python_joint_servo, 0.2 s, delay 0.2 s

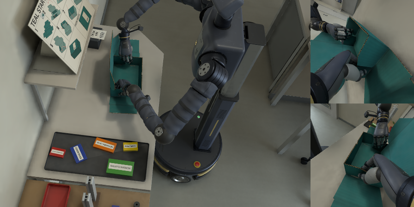R joints 71 41 -106 77 128 -55 -75, 455 -168 55, -25 -1 -97, -7 100 0, 0, tips 14 39 124, 18 51 125, 4 53 127, -12 48 121, -27 49 109. L joints 36 39 -71 101 43 -34 -37, 484 67 35, 48 2 -88, -3 100 0, 0, tips 15 -40 123, 20 -52 125, 2 -50 124, -12 -50 121, -28 -48 109. Torso joints 774. Base. Camera 329 1092 1531, -3 -55 -83, -99 -10 10
right.servo_j([1.233, 0.714, -1.855, 1.348, 2.235, -0.963, -1.306])
right.gripper.move(0.000)
right.move_thumb(0.014, 0.039, 0.124)
right.move_index(0.018, 0.051, 0.125)
right.move_middle(0.004, 0.053, 0.127)
right.move_ring(-0.012, 0.048, 0.121)
right.move_little(-0.027, 0.049, 0.109)
left.servo_j([0.621, 0.686, -1.243, 1.762, 0.749, -0.599, -0.647])
left.gripper.move(0.000)
left.move_thumb(0.015, -0.040, 0.123)
left.move_index(0.020, -0.052, 0.125)
left.move_middle(0.002, -0.050, 0.124)
left.move_ring(-0.012, -0.050, 0.121)
left.move_little(-0.028, -0.048, 0.109)
torso.move(0.774)
base.move(0.000, 0.000, 0.000)

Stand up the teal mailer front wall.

right.servo_j([1.185, 0.673, -1.842, 1.272, 2.236, -0.964, -1.346])
right.move_thumb(0.016, 0.066, 0.111)
right.move_index(0.019, 0.038, 0.119)
right.move_middle(0.005, 0.042, 0.121)
right.move_ring(-0.012, 0.046, 0.120)
right.move_little(-0.027, 0.050, 0.109)
left.servo_j([0.621, 0.684, -1.248, 1.745, 0.759, -0.594, -0.651])
left.move_thumb(0.022, -0.074, 0.104)
left.move_index(0.019, -0.028, 0.113)
left.move_middle(0.004, -0.042, 0.119)
left.move_ring(-0.012, -0.047, 0.120)
left.move_little(-0.026, -0.046, 0.108)
